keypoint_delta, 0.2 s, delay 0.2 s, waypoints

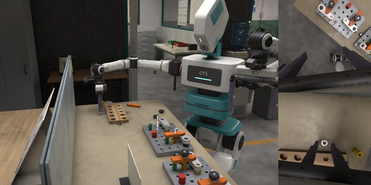R -251 588 1523, 0 100 0, -14 0 99, 44. L 412 350 872, 0 100 0, -87 0 50, 128. Base. Camera 1476, 0 30 95, 100 0 0

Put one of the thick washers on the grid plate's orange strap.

R501507500499500498499500498 L500500500 B500500500
